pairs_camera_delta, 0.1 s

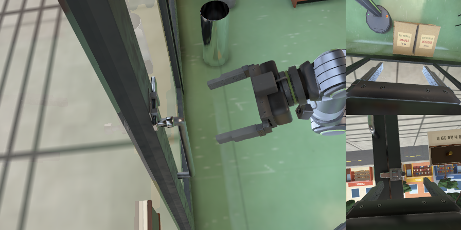R 86 -10 621, -89 28 35, 7 85 -52, 110. L 450 623 203, 13 51 85, 5 85 -52, 110. Camera 2058, -13 -51 -85

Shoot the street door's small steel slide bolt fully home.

R: position x=+0 y=-1 z=+0 rotation rx=-0.1 ry=+0.0 rz=+0.0 | L: position x=+0 y=-1 z=+0 rotation rx=-0.1 ry=+0.0 rz=+0.0
